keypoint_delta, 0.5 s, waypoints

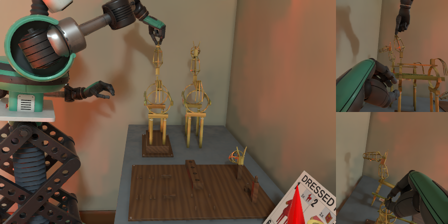R -44 43 1444, 11 95 28, 99 -11 -1, 0, tips 15 37 124, 16 54 126, 7 45 63, -10 42 57, -21 39 53. L -280 303 1413, 84 33 -43, -52 74 -43, 13, tips 15 -33 124, 21 -61 125, 4 -61 125, -12 -62 122, -28 -63 109. Base. Camera 524, 1 26 97, 100 -4 0

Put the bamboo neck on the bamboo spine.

R500512499t501512497i502488496m500500500r500500500l500501500 L500500500498503498502496502t500500500i500500500m500500499r500501500 B500500500
